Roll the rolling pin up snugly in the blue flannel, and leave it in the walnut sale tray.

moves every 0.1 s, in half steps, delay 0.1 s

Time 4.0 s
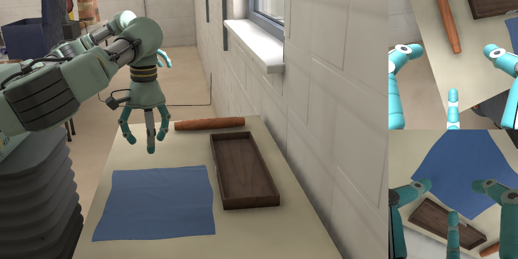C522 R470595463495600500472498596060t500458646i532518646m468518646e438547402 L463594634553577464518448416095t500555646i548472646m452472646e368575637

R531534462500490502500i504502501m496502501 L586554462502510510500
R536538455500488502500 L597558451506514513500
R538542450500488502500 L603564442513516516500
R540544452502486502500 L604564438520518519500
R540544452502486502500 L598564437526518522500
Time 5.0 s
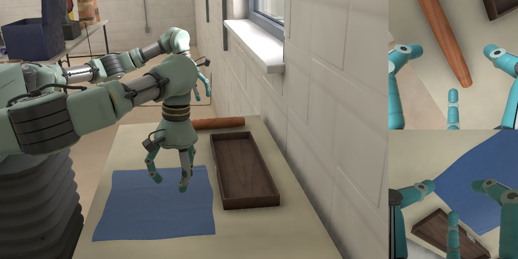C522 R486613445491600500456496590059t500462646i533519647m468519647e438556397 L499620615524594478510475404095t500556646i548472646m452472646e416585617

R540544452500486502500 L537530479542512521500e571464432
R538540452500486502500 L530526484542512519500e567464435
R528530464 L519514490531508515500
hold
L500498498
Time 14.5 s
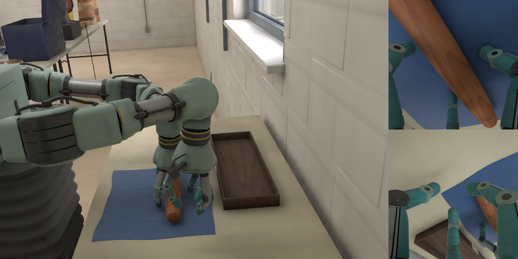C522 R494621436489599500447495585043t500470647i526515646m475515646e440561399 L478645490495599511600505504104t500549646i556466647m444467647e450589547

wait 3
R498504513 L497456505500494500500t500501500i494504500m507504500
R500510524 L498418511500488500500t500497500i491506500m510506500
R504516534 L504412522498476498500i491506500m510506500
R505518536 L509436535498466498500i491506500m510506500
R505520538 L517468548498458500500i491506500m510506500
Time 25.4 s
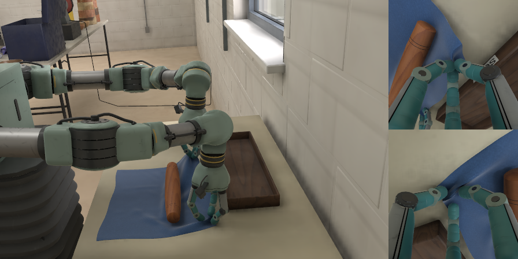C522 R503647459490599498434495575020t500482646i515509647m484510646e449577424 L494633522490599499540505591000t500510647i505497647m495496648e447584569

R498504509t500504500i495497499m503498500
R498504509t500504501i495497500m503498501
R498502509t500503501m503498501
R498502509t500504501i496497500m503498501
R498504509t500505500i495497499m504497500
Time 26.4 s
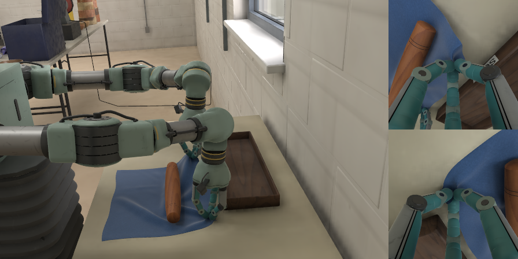C522 R503646462490599498433495574002t500490647i507504648m493505648e450577427 L494633522489599499540505591000t500510647i505497647m495496648e447584569

R457416496t500508497i490494495m510494494
R467444498t500516491i480489487m519489485
R482472499t500523486i473484478m527484476
Rt500523486i473484478m527483476
hold
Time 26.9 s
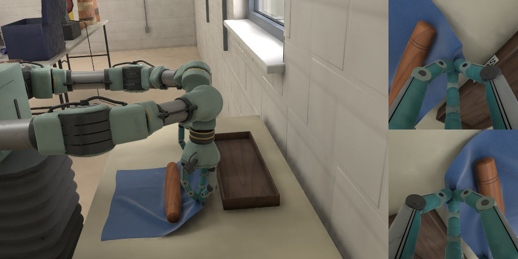C522 R497633462490599498433495574000t500490647i506504647m495504648e448568419 L493633522490599499540505591000t500510647i505497647m495496648e447584569

hold
Ri473484478
R496496499
hold
hold
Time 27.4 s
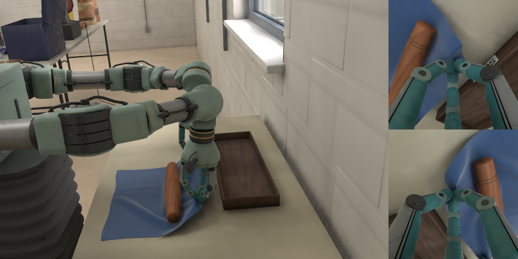C522 R497633462490599498434495575000t500490647i506504647m495504648e448568419 L494633522490599499540505591000t500510647i505497647m495496648e447584569

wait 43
R467478498e494498479 L467476498
R436460498 L436458498
R408460497 L408458497
R395476495 L398476497e483496552
R408516497 L410516496i473515478
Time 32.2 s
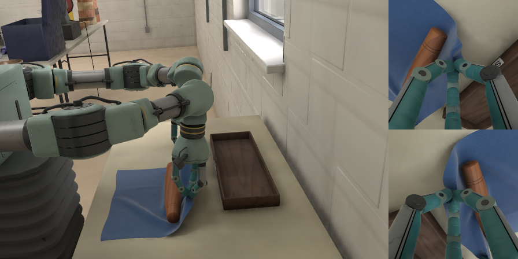C522 R490629462490599498434495575000t500490647i506504647m495504648e446566413 L486629522490599499541505591000t500510647i505497647m495496648e446583574

R428546497 L429548499
R443560498 L443560498
R449552497 L449552499
R461532499 L461530497
L473512499
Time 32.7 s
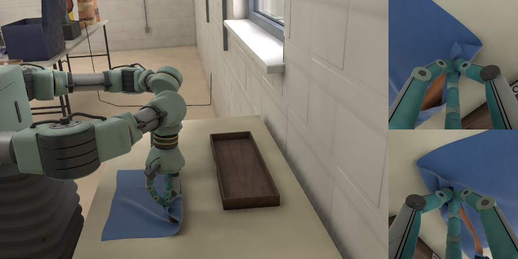C522 R475636462490599498433495575000t500490647i506504647m495504648e443571403 L471636521490599499540505591000t500510647i505497647m495496648e442589582

L488502500
hold
R498498500
hold
hold
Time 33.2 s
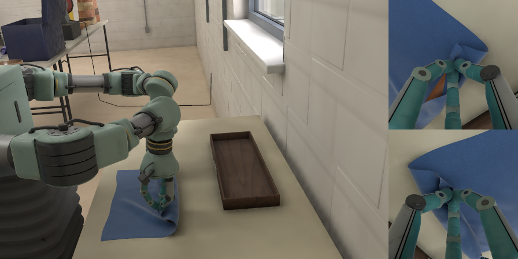C522 R472638461490599498434495575000t500490647i506504647m495504648e443573402 L469638521490599499540505591000t500510647i505497647m495496648e442591583

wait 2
R494496499t500520487i476486480m524485479 L494498499t500479487i476514480m525515478
R492496500t500506494i491494491m509494490 L492496500t500494494i491505491m509506490
R490496500t500488499i511506499m488506498 L488496500t500512499i512493499m489494498
R486492501500498498500t500481501i520511501m479511500 L486492501500504500500t500519500i521488501m480489500
R473478499499488496500t500479502i522513502m477512502 L473478499500514498500t500521501i523486502m478488501
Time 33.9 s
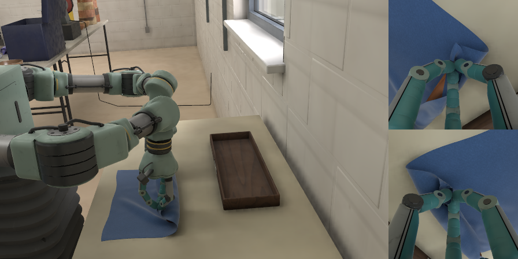C522 R471638461490599498434495575002t500488645i506504644m494504645e443572401 L468638521490599499541505591002t500512645i506497644m494496645e442591583

R459462498501476494500t500489500i513508501m486507501 L461462499501528494500t500511500i514492501m486493501
R450460495501468494500t500497500i505503500m495503500 L451460499500538492500t500503500i505497500m495497500
R450470493501462494500t500501500 L447470502500544492500t500499500
R451488491501462494500 L450488505501544494500
R457502488500462492500 L452502507503544493500
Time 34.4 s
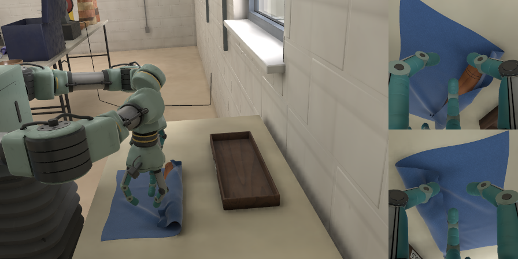C522 R464633461494600497423497563045t500469647i526515646m474515646e441568398 L461632521493600501557503582045t500531647i526485646m474485646e441587585

R459512487500462492500 L455512508503544493500
R459516485500462492500 L453516509500544492500
R457518486501462494500 L453516509500544492500
R457518486501462494500 L453518509500544492500
R459518485502462491500 L453518509500544492500
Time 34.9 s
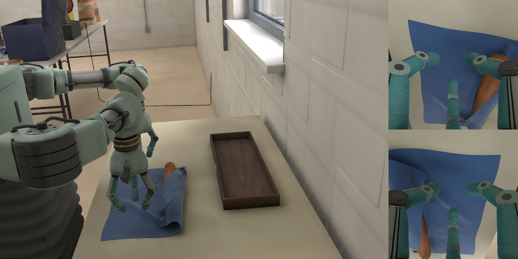C522 R456635458501600497408502540044t500470647i526515646m474515646e438568393 L452635523500600503580499560044t500530646i526485646m474485646e439587589

R459516485502462491500 L455518510500544492500
R459516485500462492500 L453518511500544492500
R459516485500462492500 L455516508501544494500
R459518485500462492500 L453516509501544494500
R461516485501464494500 L457516510501542494500
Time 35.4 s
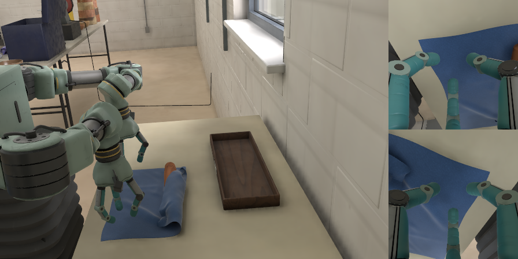C522 R448639455507600498401507513044t500470647i526515646m474515646e435570387 L443639525506600503594493532044t500530646i526485646m474485646e437588592

R470512489501474496500 L467512506501530494500
hold
L492500501
hold
hold
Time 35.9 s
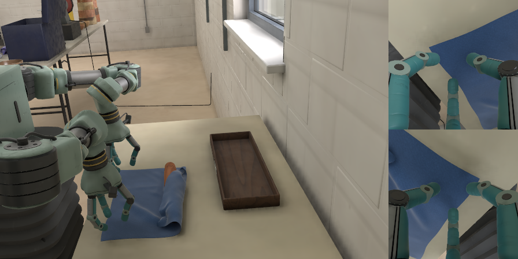C522 R443641453510599501401511497044t500470647i526515646m474515646e433571384 L437641526510599501599489514044t500530646i526485646m474485646e436588594

hold
R496514499 L502516500
R494530499 L504532499
R494538499 L504540499
R494532499 L504532499
R496518501 L500518500
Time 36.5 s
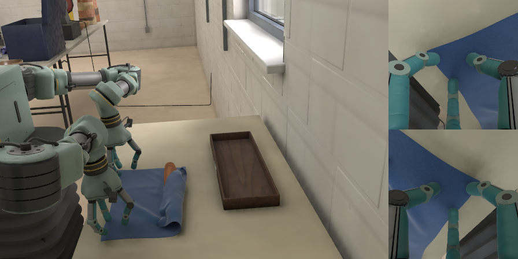C522 R443645453510599501401510497044t500470647i526515646m474515646e433573384 L438645526510599502599490514044t500530646i526485646m474485646e435591594

L498508500
hold
hold
Li499500501
Ri500502501m500501501
Rt500505500i496499501m503499501 Lt500495500i497501501m503502501
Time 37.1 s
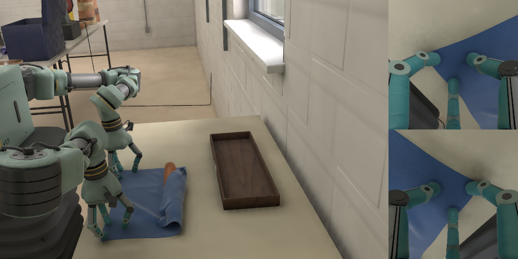C522 R442647453510599501401510497044t500470647i526514646m474514646e433575384 L438647526510599501599490514044t500530646i526486646m474485646e435592594

R497504505 L497504496i496502500
R495504505t500505500i496499500m504498500 L497504494t500495500m504502500
R495504507t500505500i496498500m505498500 L497504493t500495500i496502500m504502500
R495504507t500505500i496498500m504498500 L497504493t500495500i496501500m504502500
R495504507t500505500m504498500 L495504493t500495500i497501500
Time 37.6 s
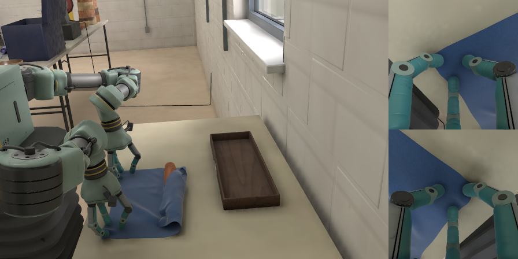C522 R442647454510599501401510497032t500477647i521511646m478512646e434575385 L438647525510599501599490514032t500523646i521488646m478488646e436592594

R495504507t500505500i496499501m504498501 L495504493t500495500i497501501m503502501
R495502507t500505500i497499501 L495504493t500495500i497501501m503502501
R493502507t500505500i496499501m503498501 L495504493t500495500i497501501m503501501
R493504507t500505500i496499500m504498500 L495504493t500495500i497501501m503502501
R493504507t500505500i496499500m504498500 L495504493t500495500i497501501m503502501
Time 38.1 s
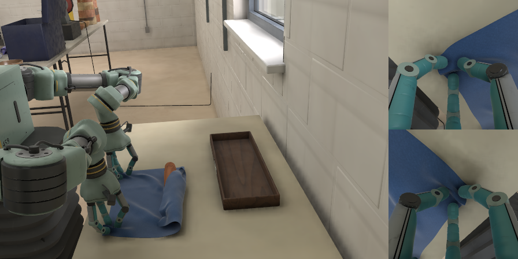C522 R441647456510599501401510497018t500485647i515508646m484509646e435575386 L437648523510599501599490514019t500515647i516492646m484491646e437593592

R495504507t500505500i496499501m504498501 L495504493t500495500i497501501m503502501
R495502507t500505500i497499501 L494504491t500495500i496501501m504502501
R495502507t500505500i497499501m503498501 L494504491t500495500i496501501
R493504507t500505499i496499500m504498500 L495504493t500495500i496501500m504502500
Rt500506499i496499500m504498500 L495504495t500495499i496501500m504502500
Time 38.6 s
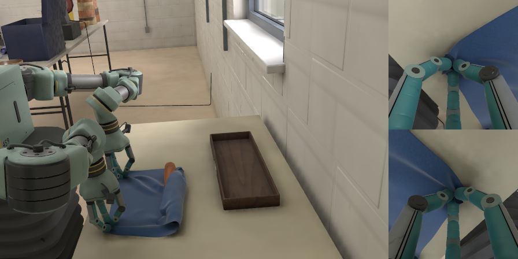C522 R440647457510599501401510497005t500492647i510505646m490506646e436576388 L436648522510599501599489514005t500508647i510495646m490494646e438593590

R497492505t500506499i499501500m504498500 L499490496t500494499i496501500m504502500
R503472504t500501499m504497500 L506468497t500498499i499499500m501500500
R511452502m505497500 L512444498t500489495i489505494m511506494
R516436501m505497499 L518426499t500481489i479512485m521513485
R518432501m506496499 L518422501t500476485i473516479m527517479
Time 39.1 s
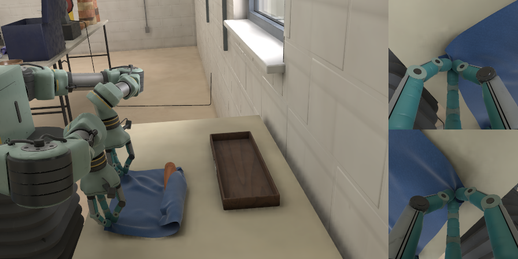C522 R441643458510599501401510497002t500493647i510507647m493504648e436574389 L438642521510599501599490514002t500506647i509495647m491494647e439590589

R520432500t500505498i495496497m507496496 L522422500
R518444501t500513492i484491490m516491488 L520436500t500477485
R510464500t500521487i475486482m525486479 L513458502
R504482501t500522486i473485480m527485477
hold
